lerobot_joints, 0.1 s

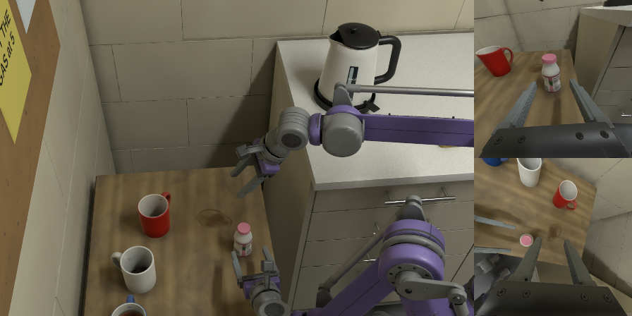R joints -28 13 88 -7 53 150, 524 100 216, 43 20 -88, 79 -55 26, 46. L joints 21 18 152 76 60 90, 434 162 70, 72 -60 -34, -64 -77 0, 68. Torso joints 199. Camera 22 770 1201, 41 -54 -73, -78 -63 3
{"right_j1.pos": -27.6, "right_j2.pos": 13.3, "right_j3.pos": 87.8, "right_j4.pos": -6.8, "right_j5.pos": 52.7, "right_j6.pos": 150.2, "right_grip.pos": 58, "left_j1.pos": 21.1, "left_j2.pos": 18.2, "left_j3.pos": 151.9, "left_j4.pos": 76.4, "left_j5.pos": 59.6, "left_j6.pos": 90.2, "left_grip.pos": 85, "t1.pos": 198.9}

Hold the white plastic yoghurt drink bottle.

{"right_j1.pos": -27.5, "right_j2.pos": 13.3, "right_j3.pos": 87.8, "right_j4.pos": -6.8, "right_j5.pos": 52.7, "right_j6.pos": 150.2, "right_grip.pos": 58, "left_j1.pos": 18.4, "left_j2.pos": 21.5, "left_j3.pos": 152.6, "left_j4.pos": 76.0, "left_j5.pos": 57.0, "left_j6.pos": 91.0, "left_grip.pos": 85, "t1.pos": 198.9}
